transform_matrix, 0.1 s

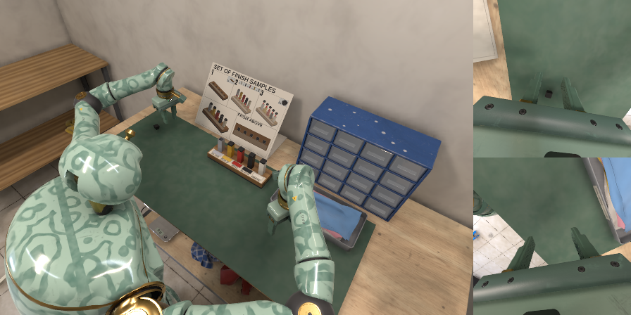R 505 -162 162, -1 0 -100, 100 0 -1, 66. L 431 510 123, 1 0 -100, -97 -25 -1, 35. Base. Camera 137 -433 884, 40 57 -72, 85 -53 5
right matrix: 0.004 1.000 -0.005 0.505 1.000 -0.004 0.002 -0.162 0.002 -0.005 -1.000 0.162; gripper: 0.066
left matrix: 0.254 -0.967 0.008 0.431 -0.967 -0.254 -0.001 0.510 0.003 -0.007 -1.000 0.123; gripper: 0.035
base: 0.000 0.000 0.000

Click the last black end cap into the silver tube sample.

left matrix: 0.249 -0.968 0.005 0.411 -0.968 -0.249 0.005 0.553 -0.004 -0.006 -1.000 0.110
